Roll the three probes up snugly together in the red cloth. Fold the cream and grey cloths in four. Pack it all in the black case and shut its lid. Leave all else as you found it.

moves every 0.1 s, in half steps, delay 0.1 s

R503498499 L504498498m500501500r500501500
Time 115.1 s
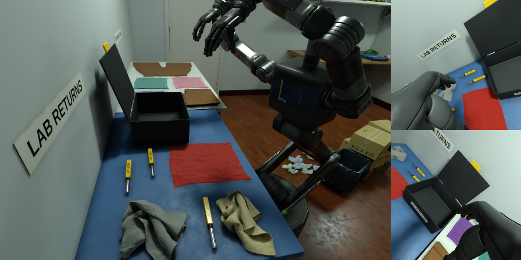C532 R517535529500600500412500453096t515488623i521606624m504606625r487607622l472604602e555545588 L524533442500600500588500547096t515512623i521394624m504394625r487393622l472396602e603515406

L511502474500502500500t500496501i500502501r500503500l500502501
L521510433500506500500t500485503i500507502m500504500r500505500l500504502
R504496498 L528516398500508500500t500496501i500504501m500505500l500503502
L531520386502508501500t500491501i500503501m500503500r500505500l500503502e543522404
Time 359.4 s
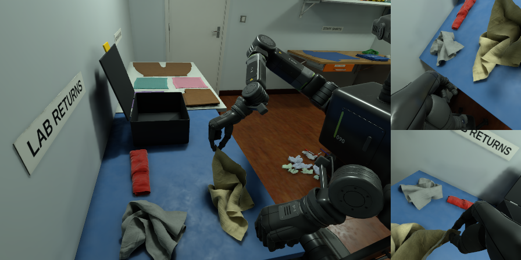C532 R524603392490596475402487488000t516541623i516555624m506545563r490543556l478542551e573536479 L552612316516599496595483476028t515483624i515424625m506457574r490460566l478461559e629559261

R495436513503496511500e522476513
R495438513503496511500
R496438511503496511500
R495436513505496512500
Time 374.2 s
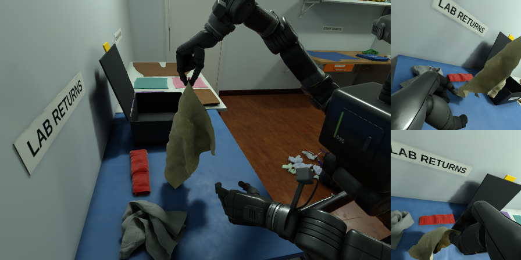C532 R497545391499598482405505530000t515541623i516555624m506545563r490543556l478542551e577518447 L528598344490542590599500510028t515483624i515423625m506457574r490460566l478461559e624577262

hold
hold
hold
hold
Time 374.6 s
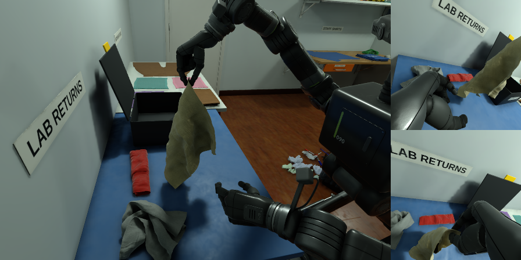C532 R497545391499598482405505530000t515541623i516555624m506545563r490543556l478542551e577518447 L528598344490542590599500510028t515483624i515423625m506457574r490460566l478461559e624577262

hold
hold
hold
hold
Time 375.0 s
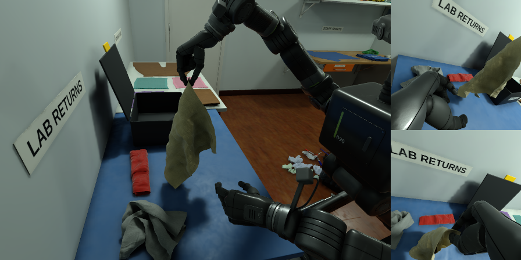C532 R497545391499598482405505530000t515541623i516555624m506545563r490543556l478542551e577518447 L528598344490542590599500510028t515483624i515423625m506457574r490460566l478461559e624577262

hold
L497494521500496500500t500499500i500501500
L493490540502494501500
L492488549503492502500t500494499i500505499m500500499r500500499
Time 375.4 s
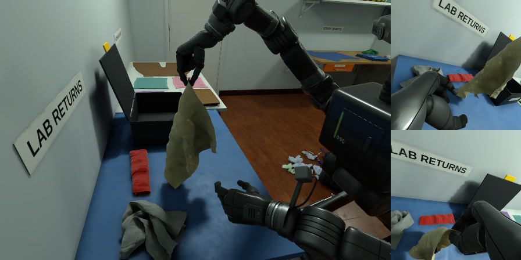C532 R498545391499598482405505530000t515541623i516555624m506545563r490543556l478542551e577518447 L527598346489542590599500512028t515483624i515424625m506457574r490460566l478461559e624576262

L494490541503492499500t500499500i500501500m500499500r500499500
L495490539503494499500r500499500
L497490545503494499500t500501500i500499500r500500501
L494492550504492500500
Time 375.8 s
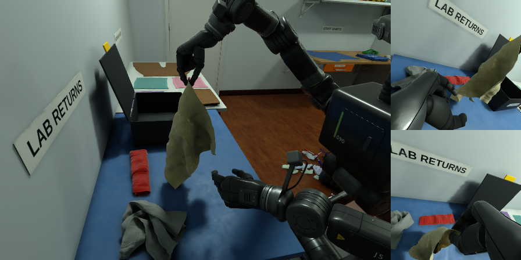C532 R498545391499598482405505530000t515541623i516555624m506545563r490543556l478542551e577518447 L525596354485540590599500516026t515481624i515425625m506456574r490459566l478461559e618565266

L489488549504490500500t500495499i500505499m500500499r500500499
L488486551503490502500t501499500i500501500m500501500r500500499
L491492546503492502500t500495500i500504500m500501500
L493500543503496502500t500501501i500499501
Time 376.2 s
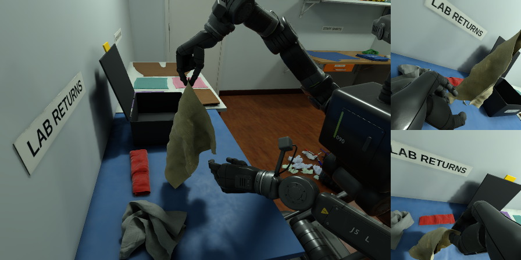C532 R497545391500598482405505530000t515541623i516555624m506545563r490543556l478542551e577518447 L523594364480538590598500522022t515479624i515428625m506457574r490460566l478461559e612577269

L495504539504498500500t500497500i500504500
L494504538t500502500i500499500r500500501e473522526
L494504538502498501500e477522523
L494502538503498502500e475520527
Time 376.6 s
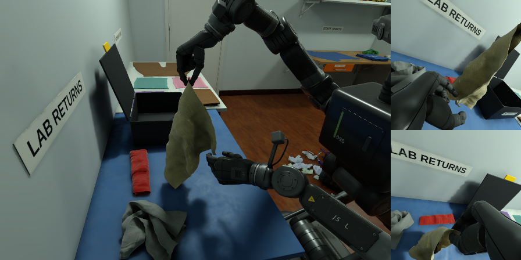C532 R497545391499598482405505530000t515541623i516555624m506545563r490543556l478542551e577518447 L521595372478536591597500523020t515478624i515429625m506457574r490460566l478461559e607584274

L495504539
L496504535
L497502524502500501500
hold
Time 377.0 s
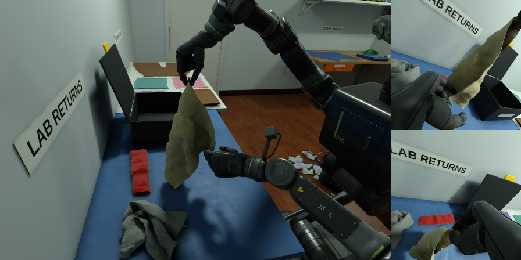C532 R497545391499598482405505530000t515541623i516555624m506545563r490543556l478542551e577518447 L520596379478534591597500524022t515479624i515427625m506457574r490460566l478461559e603588279

hold
hold
hold
hold
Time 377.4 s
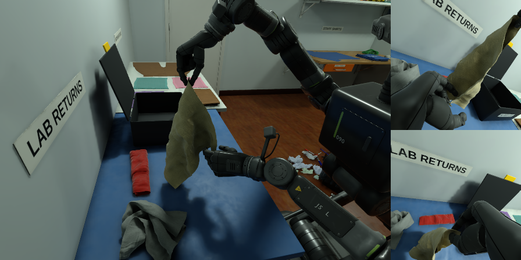C532 R497545391499598482405505530000t515541623i516555624m506545563r490543556l478542551e577518447 L520596380478534591597500524022t515479624i515427625m506457574r490460566l478461559e602589280

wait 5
Lt500497500i499503500
L504498498t500496500i500503500r500500499
L503498495t500498500i500501500
Lt500496500i500504500
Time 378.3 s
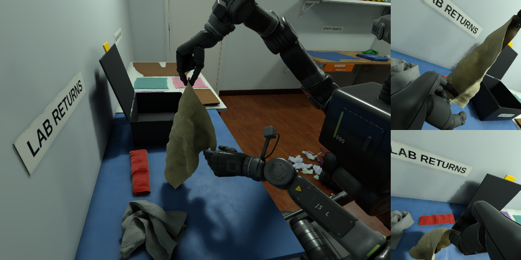C532 R497545391499598482405505530000t515541623i516555624m506545563r490543556l478542551e577518447 L520596380478534591597500524019t515477624i515429625m506457574r490460566l478461559e602589280

L502498497
L502498497t500496500i500504500
Lt500497500i500505500
L503498495t500497500
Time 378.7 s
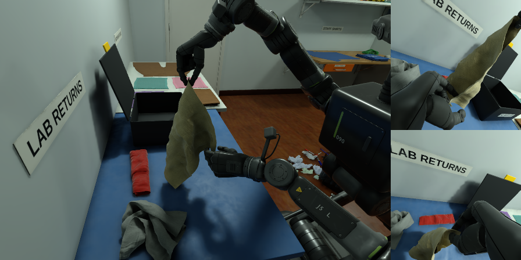C532 R497545391500598482405505530000t515541623i516555624m506545563r490543556l478542551e577518447 L520596379478534591597500524013t515473624i515433625m506457574r490460566l478461559e603589279

Lt500499500i500502500
Lt500495499i500505499
Lt500499500i500502500r500500501
Lt500497500i500503500
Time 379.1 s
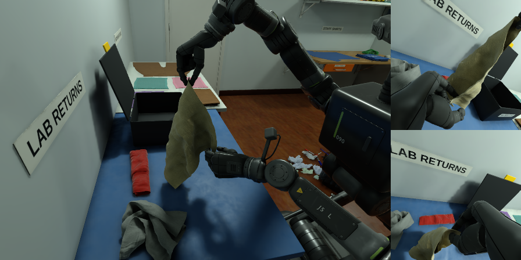C532 R497545391499598482405505530000t515541623i516555624m506545563r490543556l478542551e577518447 L520596379478534591597500524008t515470624i515437625m506457574r490460566l478461559e603588279

Lt500498501
Lt500497499i501504499r500500499
Lt501490497i502511497m500500498r500500497l501500498
Lt500498500i500501500m500499500r500500499l501500500
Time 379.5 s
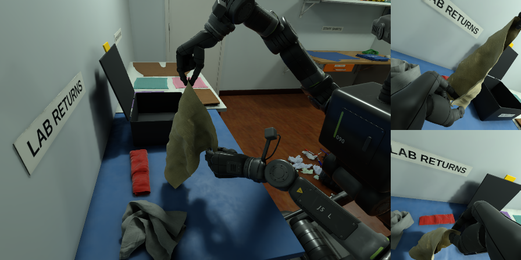C532 R497545391499598482405505530000t515541623i516555624m506545563r490543556l478542551e577518447 L520596379478534591597500524003t515467624i516440625m506457574r490460566l478461559e603588279

Lt500495499i500504499m500500499r500500499l500500499
Lt499502502i499497502m500500501r500500502l500500502
Lt500499500i500501500r500500501l500500501
Lt500493498i501508498m500500498r500500498l500500499
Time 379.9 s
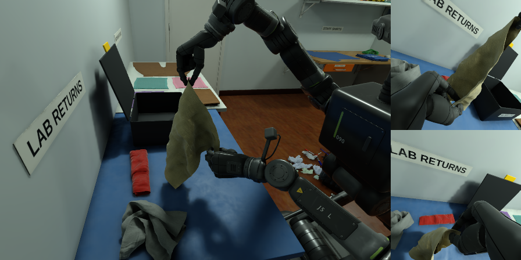C532 R497545391499598482405505530000t515541623i516555624m506545563r490543556l478542551e577518447 L520596379478534591597500524000t515462623i516445624m506457573r490460565l479461558e603588279

Lt500501501i500499501m500500501r500500501l500500501
Lt500499501i500501501r500500501l500500501
Lt500498500i500501500m500500501
Lt501490497i502510497m500500498r500500498l500500498
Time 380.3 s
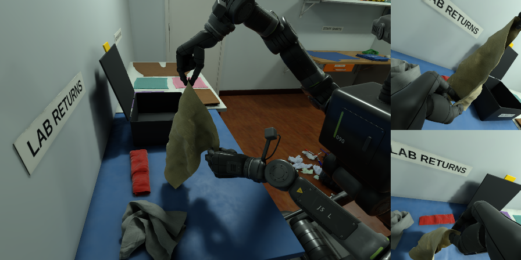C532 R497545391499598482405505530000t515541623i516555624m506545563r490543556l478542551e577518447 L520596379478534591597500524000t515462624i516445626m506457574r490460566l479461560e603588279

Lt502484494i503516494m500500497r500500497l501500497
Lt502483494i503516493m500500497r500500497
Li502516493m500500497r500500497l501499497
Lm500500497r500500497
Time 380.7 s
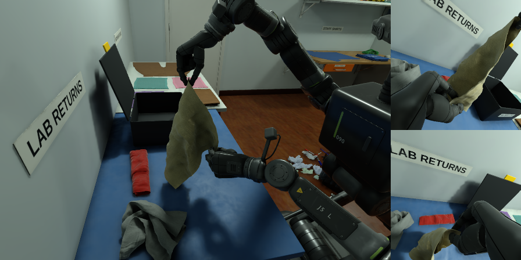C532 R497545391499598482405505530000t515541623i516555624m506545563r490543556l478542551e577518447 L520596379478534591597500524000t516460624i518447625m506457571r490460563l479461557e603588279

Lm500500497r500500497l500500498
Lm500500497r500500497l500500498
Lm500500497l500500498
Lm500500497r500499497l500499498
Lm500500497l500499498
Lm500499498
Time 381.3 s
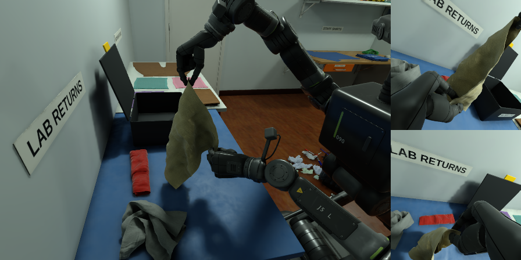C532 R497545391499598482405505530000t515541623i516555624m506545563r490543556l478542551e577518447 L520596379478534591597500524000t515460624i516447625m506457565r491459558l479460553e603588279

Lm500499498r499499499l500499499
Lm500499499
Lr499499499
Lr500498499
R506498501 L503494499498500499500
R514500511498496499500 L508482498492500498500
R525502524498492499500 L515468498483502497500
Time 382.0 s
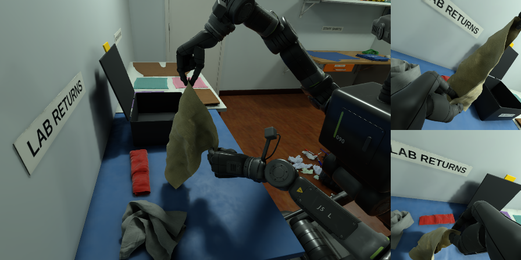C532 R498545391500598482405505530000t515541623i516555624m506545563r490543556l478542551e577518447 L520596379478535591597500524000t515460624i517447625m507455563r490457556l478458551e603588279

R532504533497488498500 L522460499478502494500
R532504536497488501500 L522458499476502493500
R530504532497488501500e514498555 L520460498476502493500
R529506529498488499500 L520460498476502493500
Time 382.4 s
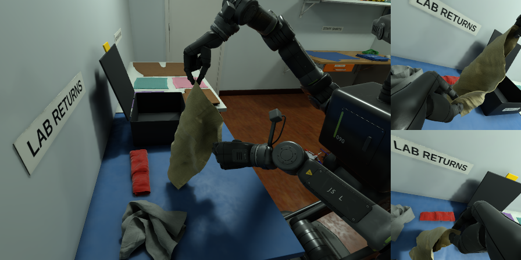C532 R503547398501598480403505522000t515541623i516555624m506545563r490543556l478542551e578517458 L523589378480548585597499523000t515460624i517447625m507455563r490457556l478458551e602577278

R531506530497488498500 L520458498476502493500e495428509
R530506532497488498500 L520458498476504493500
R532504533497488498500 L520458498476504493500
R531502530498488499500 L521460496476502493500
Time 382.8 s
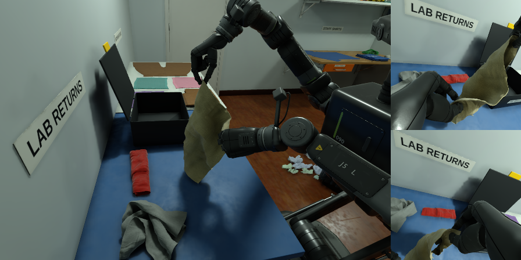C532 R508548404504598478401507514000t515541623i516555624m506545563r490543556l478542551e581518469 L527582377484562577598498521000t515460624i517447625m507455563r490457556l478458551e601563279

R531504530498488499500 L521460496476502493500
R530506532498488499500 L520460498478502494500
R530506532498488499500 L520460498478502494500
R531504530498488499500e517512542 L520460498478502494500
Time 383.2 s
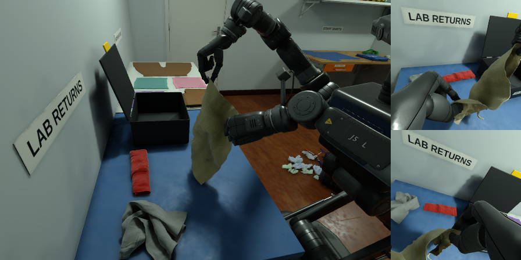C532 R514550410506597477400508506000t515541623i516555624m506545563r490543556l478542551e584520479 L530575377488574567598497521000t515460624i517447625m507455563r490457556l478458551e601553282

R532504528498488499500e518512541 L520460498476502493500
R531504530497488498500e517516542 L520460498477502491500
R530506532497488498500 L520460498476502493500
R530504532498488499500 L520460498476502493500
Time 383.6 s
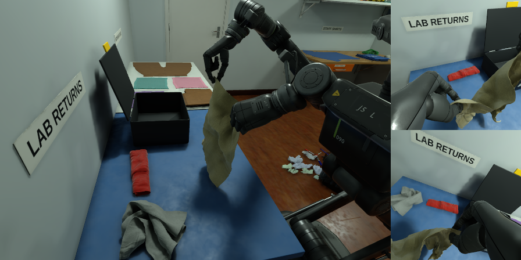C532 R520551416509597476400508498000t515541623i516555624m506545563r490543556l478542551e588523487 L534568376493584554598495520000t515460624i517447625m507455563r490457556l478458551e601544286

R531504530498488499500 L520460498476504493500
R531504530498490499500 L520460498478504494500
R531506530498488499500 L518460497478502494500e502454536
R531506530498488499500 L520462498478502494500
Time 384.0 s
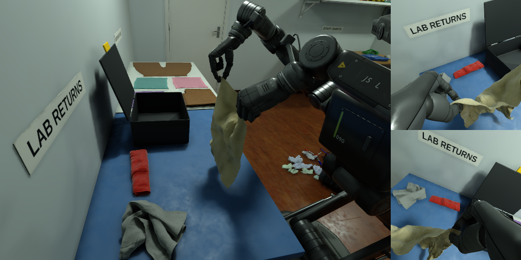C532 R525552423511596475401509490000t515541623i516555624m506545563r490543556l478542551e591527496 L538561375498591541598494518000t515460624i517447625m507455563r490457556l478458551e601536291

R531504530496488500500 L521462496476502493500
R528504528496490500500 L520466498478502494500
R519502518498492499500 L513474498486502496500
L507488497494500499500
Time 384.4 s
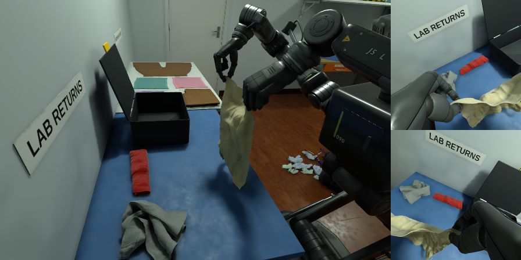C532 R530553428513596474402508483000t515541623i516555624m506545563r490543556l478542551e595532503 L541555375502596528598492519000t516460624i517447625m507455563r490457556l478458551e602528298

hold
L502500497
hold
hold
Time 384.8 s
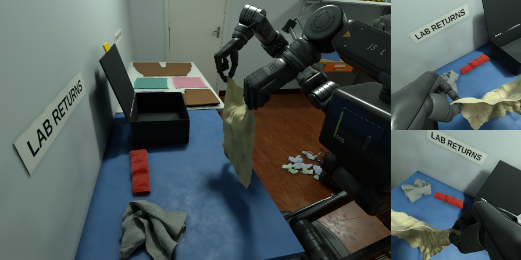C532 R531554429514596475402509481000t515541623i516555624m506545563r490543556l478542551e595533504 L541554374503597525598492519000t516460624i517447625m507455563r490457556l478458551e602527299

hold
hold
hold
hold
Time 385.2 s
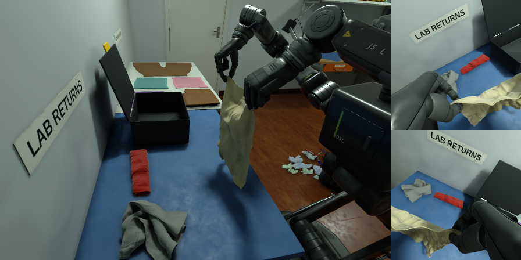C532 R531554429514596474402509481000t515541623i516555624m506545563r490543556l478542551e595533504 L541554375503597525598492519000t516460624i517447625m507455563r490457556l478458551e602527299

L502498497
R502496497 L503498495
hold
L502498497
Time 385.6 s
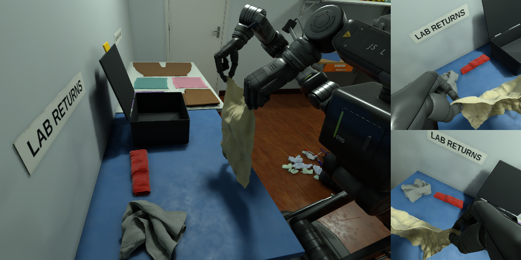C532 R531554429514596474402509481000t515541623i516555624m506545563r490543556l478542551e595533504 L541554375503597525598492519000t516460624i517447625m507455563r490457556l478458551e602527299

hold
hold
hold
hold
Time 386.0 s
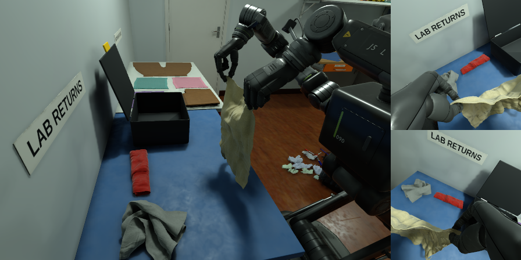C532 R531554429514596474402509481000t515541623i516555624m506545563r490543556l478542551e595533503 L541554374503597525598492519000t516460624i517447625m507455563r490457556l478458551e602527299

hold
hold
hold
hold
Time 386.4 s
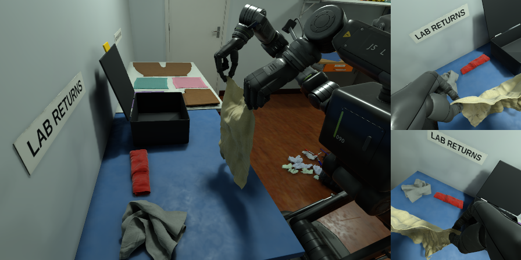C532 R531554429514596474402509481000t515541623i516555624m506545563r490543556l478542551e595533503 L541554374503597525598492519000t516460624i517447625m507455563r490457556l478458551e602527299

hold
hold
hold
hold
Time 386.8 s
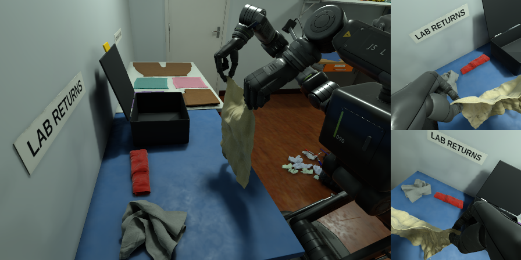C532 R531554429514596474402509481000t515541623i516555624m506545563r490543556l478542551e595533503 L541554374503597525598492519000t516460624i517447625m507455563r490457556l478458551e602527299

B496500500
B483500500
B467500500
R517492499 B456500500
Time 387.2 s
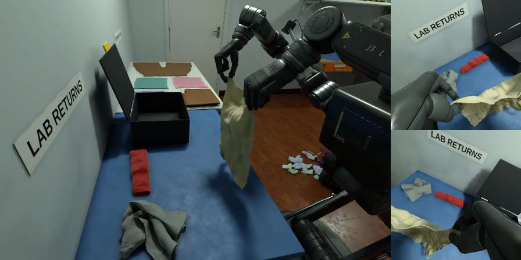C532 R532555430515596475402510481000t515541623i516555624m506545563r490543556l478542551e598533504 L543555375504597525598491519000t516460624i517447625m507455563r490457556l478458551e604527299

R526486495500500504500 B456500499
B466501499
B483501500
hold
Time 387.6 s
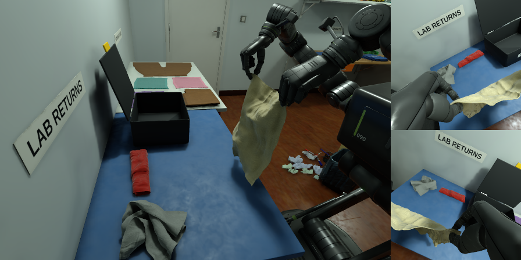C532 R555551432511596474402507481000t515541623i516555624m506545563r490543556l478542551e615533507 L566552378501597526598494519000t516460624i517447625m507455563r490457556l478458551e622526302

hold
hold
hold
hold
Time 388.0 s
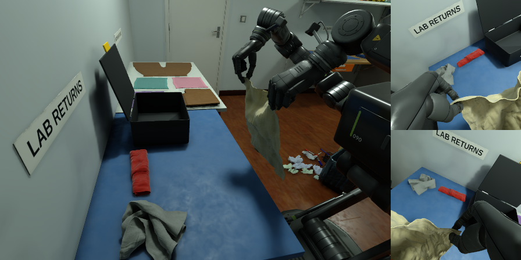C532 R548555433514596474402510482000t515541623i516555624m506545563r490543556l478542551e614534507 L558555378504597525598491519000t516460624i517447625m507455563r490457556l478458551e621527303

hold
hold
hold
hold
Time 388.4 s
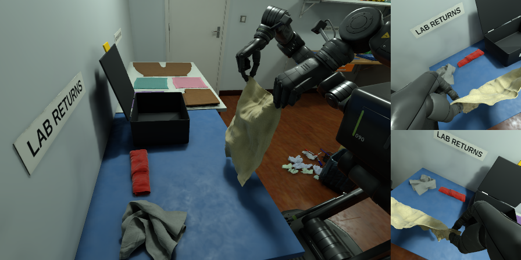C532 R551554433513596474402508482000t515541623i516555624m506545563r490543556l478542551e615533507 L561554378503597525598492519000t516460624i517447625m507455563r490457556l478458551e621527303

L504498498
hold
hold
hold
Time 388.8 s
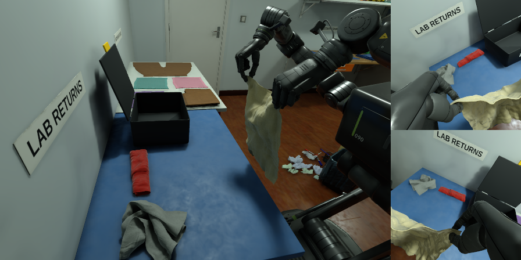C532 R551554433513596474402509481000t515541623i516555624m506545563r490543556l478542551e615533507 L561554378503597525598492519000t516460624i517447625m507455563r490457556l478458551e621527303

hold
hold
hold
hold
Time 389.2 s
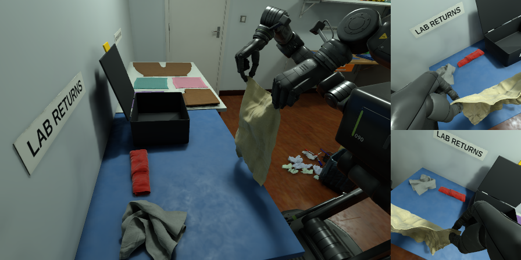C532 R550554433513596474402509482000t515541623i516555624m506545563r490543556l478542551e615533507 L561554378503597525598492519000t516460624i517447625m507455563r490457556l478458551e621527303

hold
hold
hold
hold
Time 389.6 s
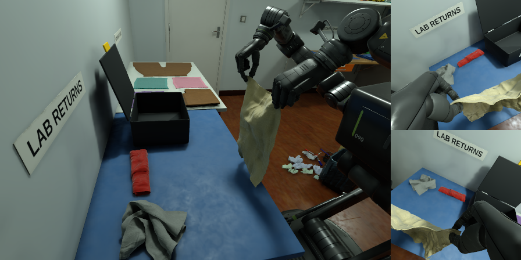C532 R551554433513596474402509482000t515541623i516555624m506545563r490543556l478542551e615533507 L561554378503597525598492519000t516460624i517447625m507455563r490457556l478458551e621527303

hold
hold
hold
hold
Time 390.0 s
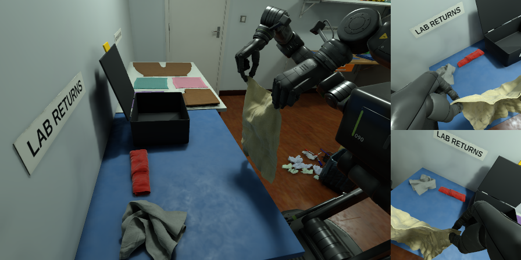C532 R551554433513596474402509482000t515541623i516555624m506545563r490543556l478542551e615533507 L561554378503597525598492519000t516460624i517447625m507455563r490457556l478458551e621527303

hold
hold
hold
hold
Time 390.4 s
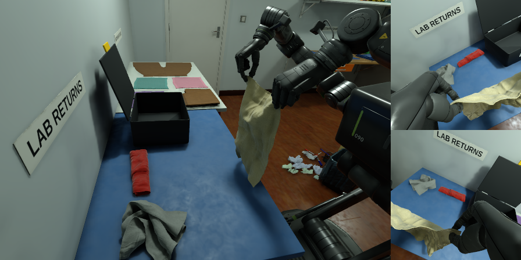C532 R551554433513596474402509482000t515541623i516555624m506545563r490543556l478542551e615533507 L561554378503597525598492519000t516460624i517447625m507455563r490457556l478458551e621527303

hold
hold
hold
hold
